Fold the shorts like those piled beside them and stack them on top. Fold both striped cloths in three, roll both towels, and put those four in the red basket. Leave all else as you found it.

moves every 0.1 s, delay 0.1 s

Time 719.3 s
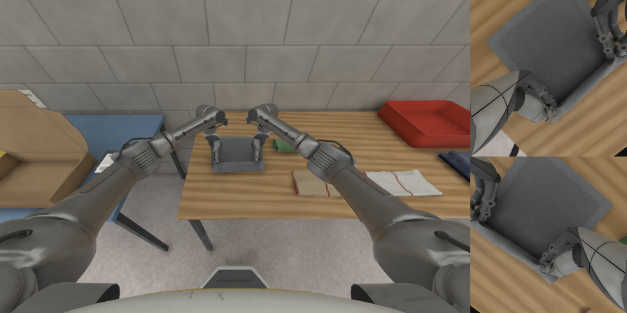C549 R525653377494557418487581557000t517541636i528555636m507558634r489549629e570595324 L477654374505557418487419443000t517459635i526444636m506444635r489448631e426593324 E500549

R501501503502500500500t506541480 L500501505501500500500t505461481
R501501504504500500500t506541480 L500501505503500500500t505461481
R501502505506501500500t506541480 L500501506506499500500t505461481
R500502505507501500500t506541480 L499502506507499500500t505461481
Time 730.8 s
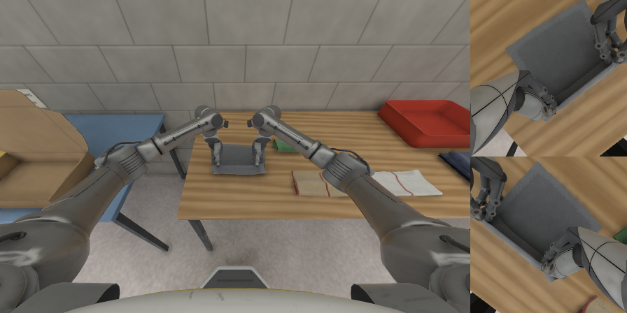C549 R524650367493561421486578561000t517543634i524558636m507558634r489549629e583600318 L479650366506561421486422439000t517456634i526443636m506442634r489449632e415595320 E500549

Rt504535483 Lt504465482
Rt504535483 Lt504465482
R503499500t504535482i496477489 L497500501499500501500t504465482
R503500502499500499500t504535482 L497500503498500501500t504465482
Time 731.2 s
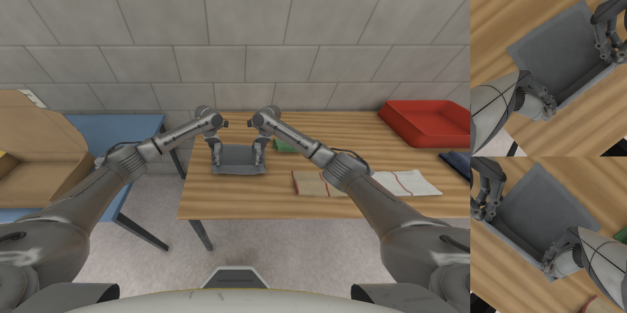C549 R524650367493561421487578561000t517543634i524558636m507558635r489549629e583600318 L479650367506561421487422438000t517456634i526443636m506442634r489449632e415595321 E500549

R503501505497499499500t504535482 L498501505497501500500t504465482
R502501506497499499500t504535482 L498501507497501500500t504465482
R502501506497499500500t504535482 L498502507497501501500t504465482
R502501506497499500500t504535482 L498501507497501501500t504465482
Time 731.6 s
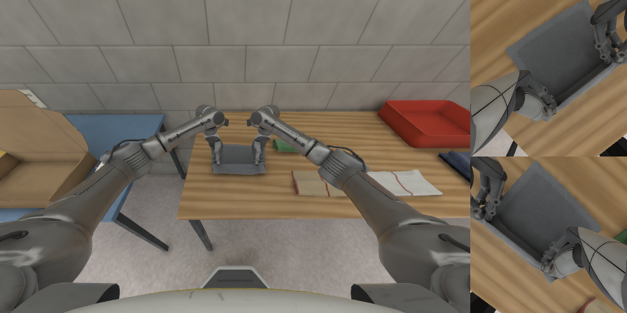C549 R524650369494558419487580558000t517543634i525558636m507558635r489550629e580599320 L479650369506558419486420442000t517456634i526443636m506442634r489449632e419594322 E500549

R502501506t504535482 L498501507t504465482
R502502505t504535482 L497502506t504465482
R502503505t504535482 L498502505t504465482
R502502505t504535482 L498502506t504465482
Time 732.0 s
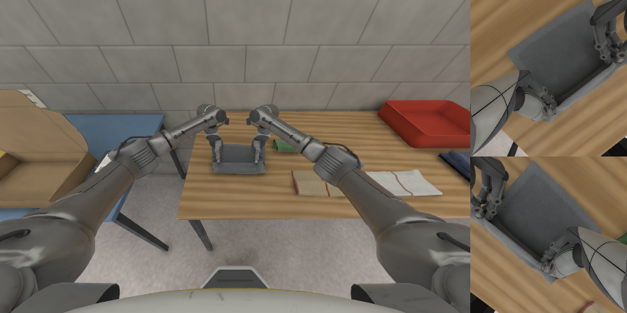C549 R524652371494556417486582556000t517543634i525558636m507558635r489550629e576597321 L479651372505556417486418444000t517456634i526443636m506442634r489449632e424592324 E500549

R502502506t504535482 L497502506501500500500t504465482
R502502506501500499500t504535482 L498502506t504465482
R502502505502500499500t504535482 L498502505502500500500t504465482
R502502504504500500500t504535482 L498502505504500501500t504465482
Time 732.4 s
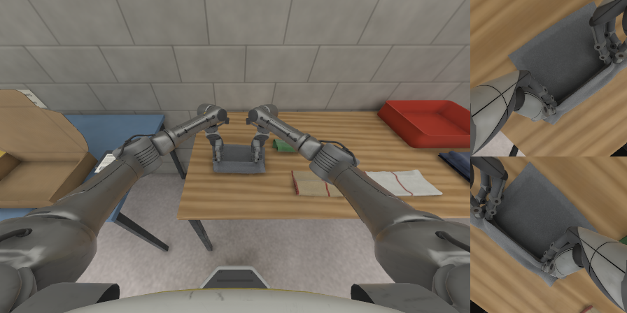C549 R524653374495556418487581557000t517543634i525558636m507558635r489550629e573596323 L479653375505556417486419444000t517456634i526443636m506442634r489449632e427591325 E500549

R502501504505500500500t504535482 L497502504506499501500t504465482
R502501504506501500500t504535482 L497502504506499500500t504465482
R502502504506501500500t504535482 L497503504506499500500t505465482
R502502503506501500500t504535482 L498503504506499500500t505465482
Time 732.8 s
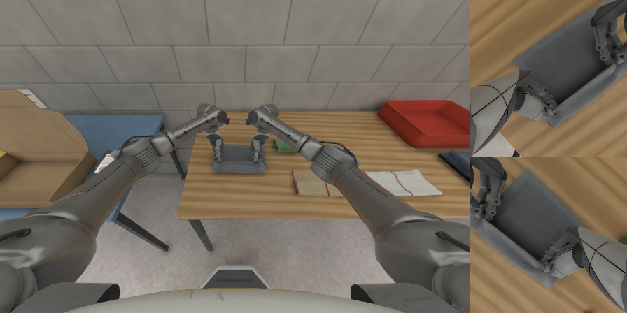C549 R524654377494562422487577562000t517543634i525558636m507559635r489550629e574596322 L479654377506562422487423438000t517456634i526443636m506442634r489449632e426592325 E500549

R502501503505500500500t504535482 L498502503505499500500t505465482
R502500501503500500500t504535482 L498500501503500500500t505465482
Rt504535482 Lt505465482
Rt504535482 Lt505465482m500507496
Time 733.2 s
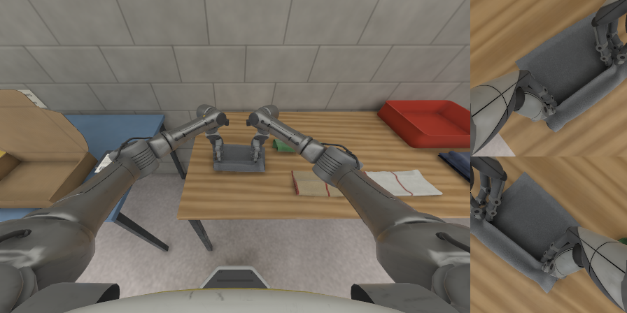C549 R524655378493566425488574566000t517543634i525558636m507559635r489550629e576597321 L479655379507566425487426434000t517456634i526444636m506442634r489449632e424593324 E500549

Rt504535482 Lt505465482
R502498499501500500500t504533484i495479491m499491496r500501500 Lt504467483i494522490m500506497r500499500
R501497499t502518491i498490495m499498497r500508502 L499498499501500500500t502482492i497509496m500500499r500492500
R500496498502500500500t499497498i499509500m499508500r500516502 L499496498502500500500t499503498i499492500m501491501r500486501
R500496497502500500500t498487500i498514500m499512500r500519502 L499496497502499500500t498514500i500486499m501487501r500485500
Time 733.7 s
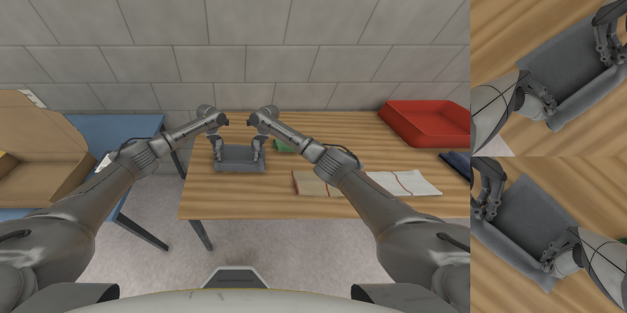C549 R524655378493567426488573567000t517543634i527558636m507560635r489554630e576598321 L479655379507567426487427433000t517456634i526442637m506441634r489445632e424593324 E500549

R501496497502500500500t497484501i499514499m500512501 L499496497502499500500t497517500i499487498m501487501r500491499
R500496497502500500500i499509499m500507500r500508500 L500496497502500500500i499490499m500494501r500492499
R500496497502500500500t499496500i499503499m500502500e503497501 L500496497502500500500t499505500i499496500r500494500
R500496497502500500500i500499500 L500496497502500500500t500500501i500500501
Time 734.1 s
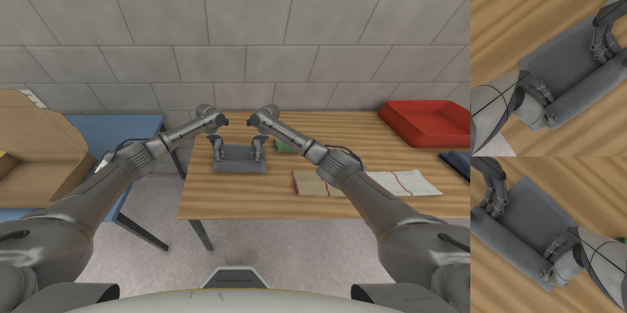C549 R524654377493569428488571569028t515529634i525573635m506572635r489571631e578598320 L479654378507569428487429431028t515472634i525428635m507428635r489431631e421593323 E500549

R500495499503501500500 L500496499503500500500t500499500i500501500e498497501
R500497501504501500500m500499500 L500497502504500500500e498496501
R500497504505501500500 L500497504505499500500t500499500
R500498506506500501500 L500498505506499499500
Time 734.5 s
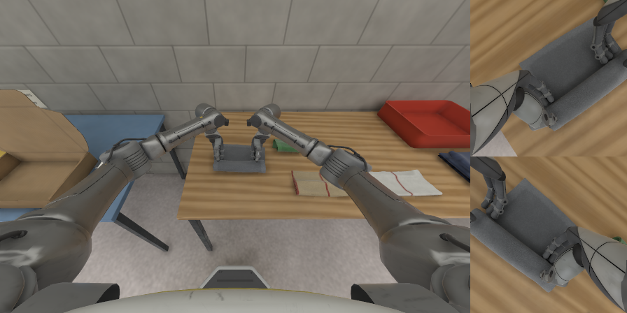C549 R524653378492572431489568573026t515529634i525571635m506572635r489572631e581598320 L479653379507572431488432428027t515471634i524428635m506428636r489428631e419593323 E500549

R500496505508501501500 L499496504508499499500
R501491501512502500500 L499491501512498500500
R500486497515502500500 L500486497515498500500
R500484495516502501500 L500484495517498499500
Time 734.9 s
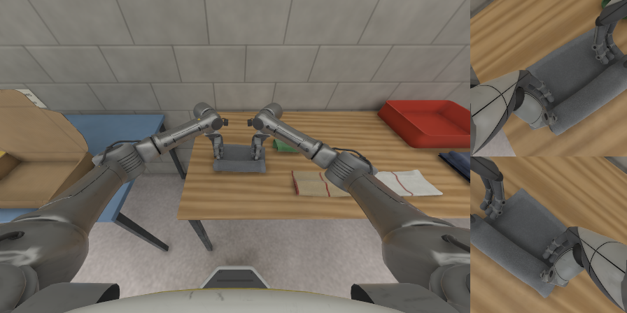C549 R524651380491581442490557582026t515529634i525571635m506571635r489572631e585599317 L479651381509581442489443419026t515470634i524428635m506428636r489428631e414593321 E500549

R500486493516502501500 L500486493516497499500
R501491489515502501500 L499492489515497499500
R500496485514502500500 L500496485514498499500
R500498483514502501500 L499497483514498499500
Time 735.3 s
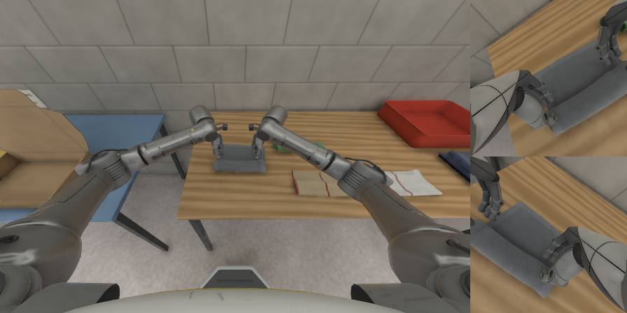C549 R525647378489592462492537593026t515529634i525571635m506571635r489572631e594603312 L479647379511592463492464407026t515470634i524428635m506428636r489428631e404597316 E500549

R500498482514502501500 L500498482514498499500
R500498482514502501500 L500498483514498499500
R500499483514502500500 L500499483514499500500
R500499484514502500500 L499499483514498500500
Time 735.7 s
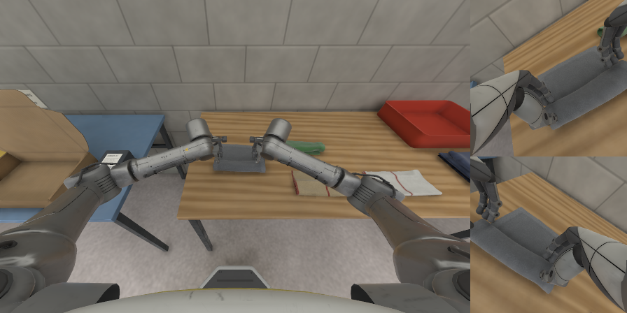C549 R524646372487598483494517598026t515529634i525571635m506571635r489572631e601610303 L479646373513598483494484402026t515470634i524428635m506428636r489428631e397603308 E500549

R500499486512502501500 L500499485512498499500
R500499491
R500500497
R500501500500500500500 L500501500
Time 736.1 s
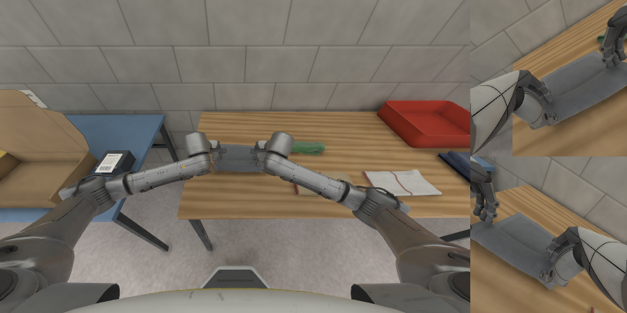C549 R524646369486599496496503600026t515529634i525571635m506571635r489572631e604615296 L479646370514599497496497400026t515470634i524428635m506428636r489428631e393608302 E500549

R500500500
hold
hold
R501503495507501500500t500499500i500502500m500502500r500502500 L501503495507499500500t500501500i500499500m500499500r500499500
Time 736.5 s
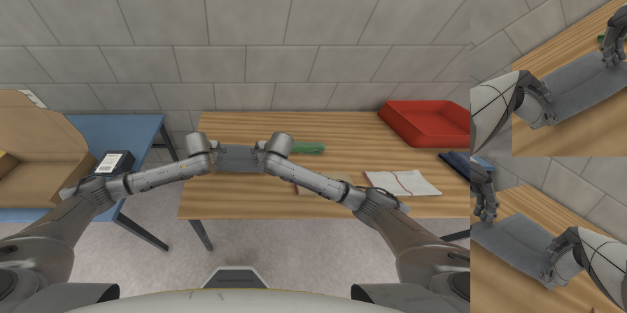C549 R524646369486599496496503600026t515529634i525571635m506571635r489572631e604615295 L479646369514599496496497400026t515470634i524428635m506428636r489428631e394608302 E500549

R502507492513502500500t500497500i500503500m500503500r500503500e505513481 L503507492513498500500t500503500i500497500m500497500r500497500e499515485
R502510489516503500500e505518474 L503510489517498500500e499520480
R501509489517502500500e502519473 L502509490517498499500
R500510489517502501500e500521471 L500511490517498499500
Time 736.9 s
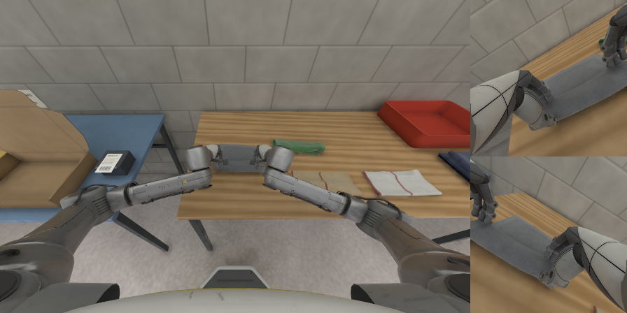C549 R525649367486598514499486599031t515527634i525574635m506574635r489575631e606619289 L480649367514598514498514401031t515473634i524426635m506425636r489425632e393613297 E500549

R499510491516502501500e499519472 L500511492516498499500
R499511494510501500500 L500511494510499499500
R499511497504501500500 L500510497
R500511499 L500510499501500500500
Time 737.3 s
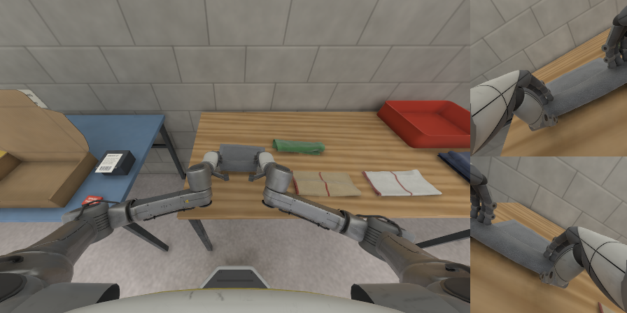C549 R525653365486594531501468595032t515526634i525574635m506574635r489575631e606627279 L480653366515594531501531405032t515473634i524425635m506425636r489425632e393621288 E500549

R500510499 L500510500
R500507499 L500507499
R500505499 L500505499
R500504499 L500504499
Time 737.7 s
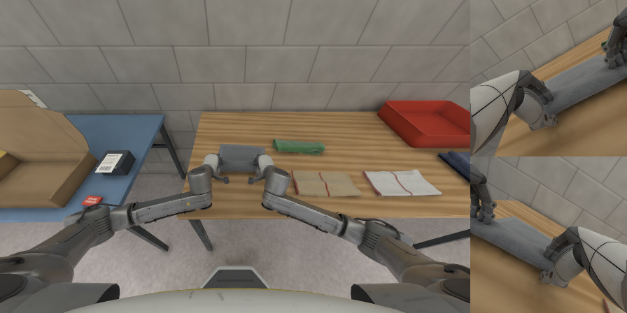C549 R525657365486594532502468595032t515526634i525574635m506575635r489575631e605628277 L480657366515594532501532405032t515473634i524425635m506424635r489425632e393623286 E500549

R500504499 L500505499m500502500
hold
hold
L500501499
Li501501500m500502499
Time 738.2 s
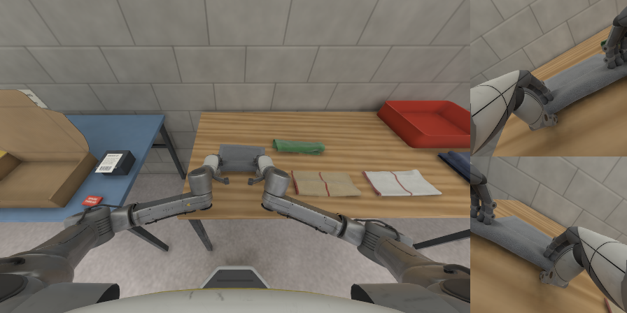C549 R525658365486594532502468595032t515526634i525575635m506575635r489576631e605629276 L480658366515594532501532405032t515473634i525425635m506425636r489425631e394623286 E500549

Rt500502500i500499500m500499500r500498500 Lt500498500m500503499r500502500
R500501500501500500500t501505500i500496500m500496500r500495500 L500501499501499500500t501495500i500504500m500506500r500505500
R500501500502500500500 L500501500502499500500i500504500m500505500r500505500
R500501500503500500500t501504500i500495500m500496500r500495500 L500501500503500500500t501495500i500505500m500505500r500505500
R500501499503500500500t500503500i500495500m500495500r500495500 L500501500503500500500t501496500i500505500m500506500r500506500
R500501500503501500500t500503500i500495500r500495500 L500501499503499500500t501496500i500505500r500506500
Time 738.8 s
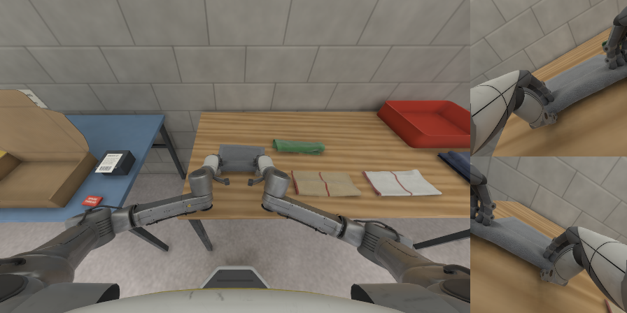C549 R525658365486593535502465594024t515531634i525572635m506572635r489572631e605629275 L480658366514593535501535406023t515468634i525429635m507428636r489430632e394624285 E500549

R500502500503501501500t500503500i499494500m500495500r500494500 L500501500503499499500t501496500i500506500m500506500r500506500
R500502500504501501500t500503500i499494500m500495500r500494500 L500502500504500500500t501495500i500506500m500507499r500506499
R500502500504500500500t501503500i500493499m500495500r500494499 L500502500504500500500t501494500i499507500m500507499r500507499
R500502500503500500500t501504500i500492499m500495500r500493499 L500502500503499500500t501495499i499508499m500502499r500506499e501501499
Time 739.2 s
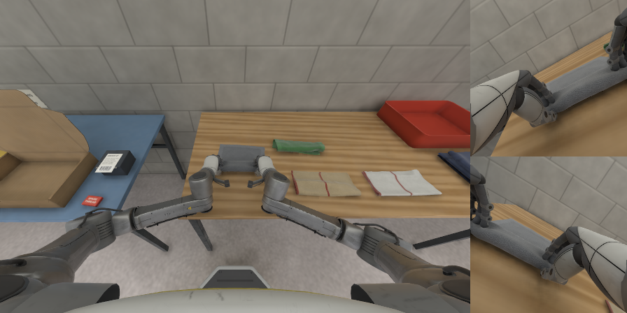C549 R525658366486591540503460592017t516534634i525567636m507568636r489567632e604631273 L480658367514591540502540408017t516466635i526433636m507432636r489436632e394625283 E500549

R500502500503501500500t501505500i500492499m500494500r500493499 L500502500503499499500t500498499i499509499r500506500
Rm500494500 Li500509499r500506500
Rt501506499i499492499m500494499r500494499 Lt501489497i499507497m500503499r500503500
Rt501506499i499492499m500499499r500494499 Lt503475492i497513494m499507497
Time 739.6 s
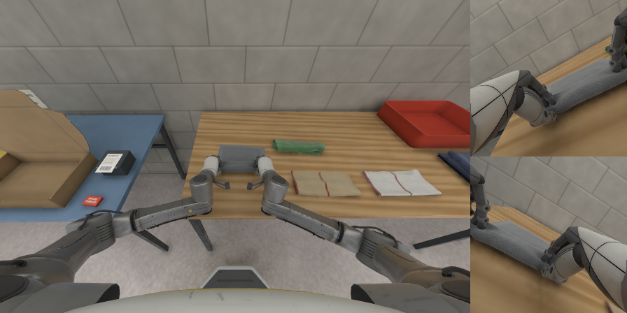C549 R525658367487589544503456590010t516536635i526561636m507563636r489562632e603632272 L480658368514589544503544410015t516467635i525438637m507433635r489441632e395626282 E500549

Rt501506500i499492499r500494499 Lt505463485i496519491m499510496r500501499
Rt500503499i499495498m500498499r500493499 Lt504464484i496519491m499511496
Rt502516495i497488496m499493498 Lt504468485
Rt503529488i495481492m499489496r500495498 Lt503470485i498521491
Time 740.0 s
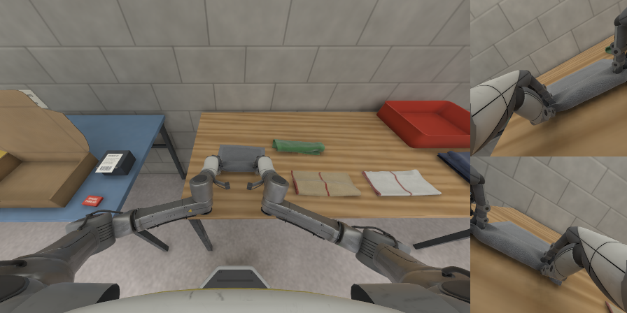C549 R525657367486589544503456590007t516537635i526558637m507563635r489558632e603632272 L480658368515589544503544410005t517458633i523439636m506435635r489441632e395626283 E500549

R501503499t505538482i495478489m499487495r500493497 Lt503470485
Rt505536483 Lt503470485m500509496r500502499
Rt505536483r500496498 Lt503470485
Rt504534484r500496498 Lt503470485i503522491
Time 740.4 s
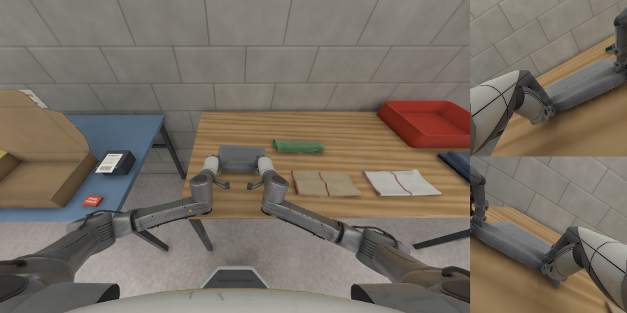C549 R525657367486589544503456590000t517541634i523556636m506556633r489554631e603632272 L480658368515589544503544410003t517457633i518439636m506437635r489442632e395626283 E500549

Rt504534484 Lt503470485r500502500
R501501500497500500500t504534483i495477489r500497499 L499501500497500500500t503471485m500510496
R501499501491499500500t504534483e505491514 L499498501491501501500t503471486r500503500
R501496501487498500500t504534483 L499496501487502501500t503471486i491518492m500511496
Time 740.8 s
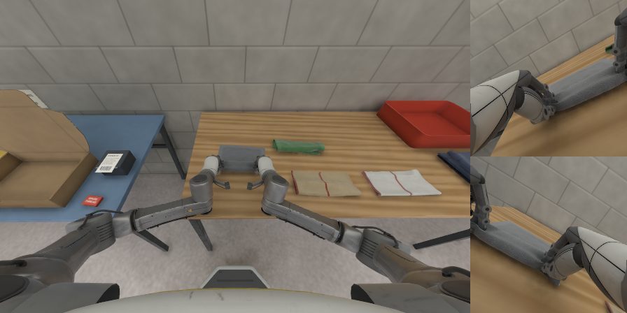C549 R525657367486589543503457590000t517542634i525556636m506556634r488553631e603632273 L480658368515589543503543410000t518455632i530442635m506436635r488442632e395626283 E500549

R501494501485498500500t504534483i494478490m500492496 L500494501485502501500t503471485
R501493500485498500500t504534483r500497499 L499493500485502501500t503471485i492520491m500511495r500503499
R501492500485498499500t504534483 L499492500485502501500t503471486i494523490
R501491500485498499500t504534483m499491496 L498491499485502501500t503472485i497524489e498480522
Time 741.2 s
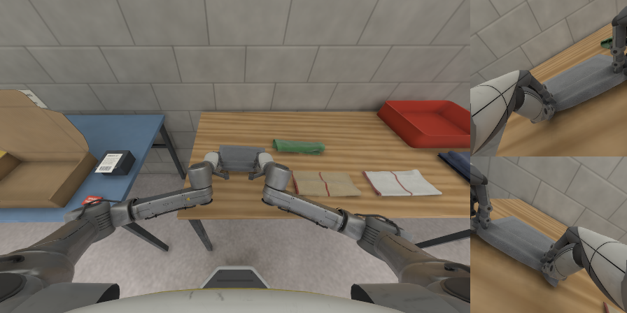C549 R525656366485596525501475597000t517542634i525555636m506556634r488551630e605626280 L480656367515596525500525403000t518453632i524438637m506438635r488444632e393620289 E500549

R501491499484498499500t504535483r500499500e503479526 L498492499483502501500t503472486i498525489e498478523
R501491498482497499500t504535483 L498491498482502501500t503472485m499511495r500502499e500478522
R502491498482497499500t504535483r500499500 L498491498482502501500t503472485e502479521
R502491498482498499500t504535483i494478489 L499491497482502501500t503472485e503479521
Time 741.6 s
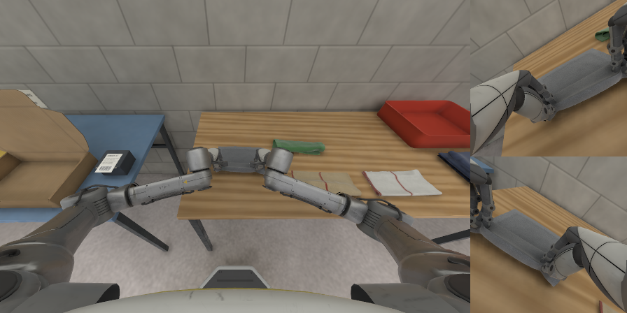C549 R525653365486599502497498600000t517542634i525555636m506556634r488550630e606619290 L480653366514599502496502400000t518453632i526439637m506438635r488445632e393613297 E500549

R502492498482498499500t504535483r500499499 L499491497482502501500t503472485
R501493498482497499500t504535483r500499500 L498492497482502501500t503472485
R501494498483497499500t504534483 L498494498483503501500t503472485
R501496498483498499500t504534483 L498496498483503501500t503472485
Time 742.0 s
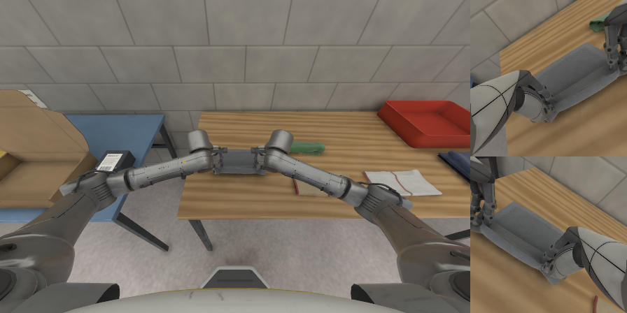C549 R525650363487596476493523597000t517543634i526556636m506556634r488548629e605612298 L480651363513596476493477403000t518453632i526439637m506439635r488446631e394605305 E500549

R502496498483498499500t504534483r500499500 L498497498483502501500t503472485
R502497499483498499500t504534483 L499497498483502501500t503472485
R502497499483497499500t504534483 L498497498483502501500t503472485
R502498501484497499500t504534483 L498498500484502501500t503472485
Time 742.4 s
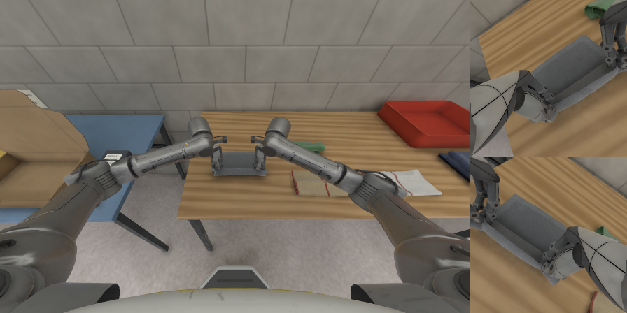C549 R525649361489588453491546588000t517543634i526556636m506556634r488548630e601607305 L480650361511588453490454412000t518453632i526439637m505439635r488446631e398600310 E500549

R501499505485498499500t504534482 L498499505485502501500t503472485
R502500509485498499500t504534482 L498500509485502501500t503471485
R502501511485498499500t504534482 L498500511485502502500t503471485
R502501511486498499500t504534483 L498501511486502502500t503471485
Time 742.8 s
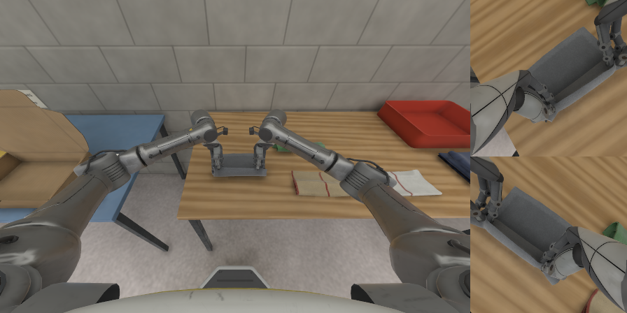C549 R525649362492575434488565575000t517543634i526556636m506555634r488547630e595603312 L480649362509575435488436425000t518453632i526439637m505439635r488446631e405597316 E500549

R501501511486498499500t504534483 L498501511486502501500t503471485
R502500508489498499500t504534483 L498500509489502501500t503471485
R502500504494499499500t504534483 L498500504494501501500t503471485
Rt504534483 Lt503471485
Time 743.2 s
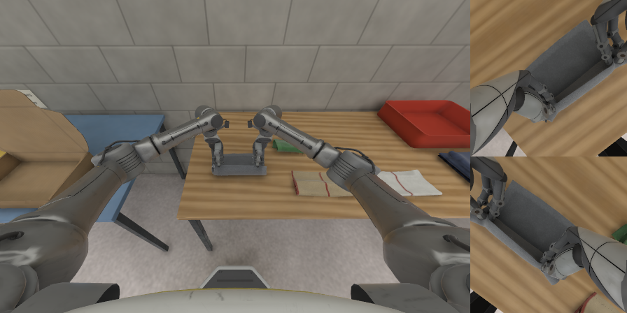C549 R525649366494561421487578561000t517543634i526556636m506555634r488547630e585598318 L480649366506561421486422439000t518453633i526439637m505439635r488446631e415593321 E500549

Rt504534483 Lt503471485
R503499499501500500500t504534483 Lt503471485
Rt504534483 Lt503471485
R502500501500500500500t504534483 L498500501t503471485
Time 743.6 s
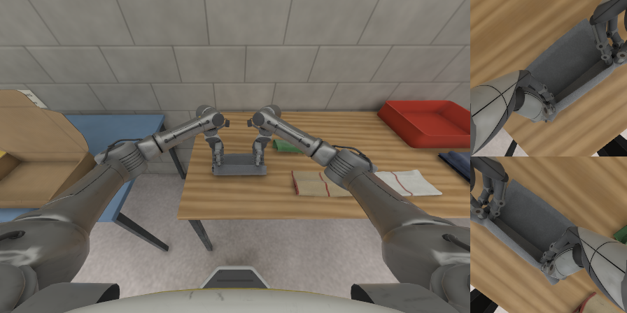C549 R525649366494559420487579560000t517543634i526556636m506555634r488547630e584598319 L480649366506559420486421440000t518453633i526439637m505439635r488446631e416593322 E500549

R502501504498500499500t504534483 L498501504499500500500t503471485
R502502506497500499500t504534483 L497501506497501500500t503471485
R502502507497500500500t504534483 L498502507497501501500t503471485
R502502507498499500500t504534483 L498502506497500501500t503471485
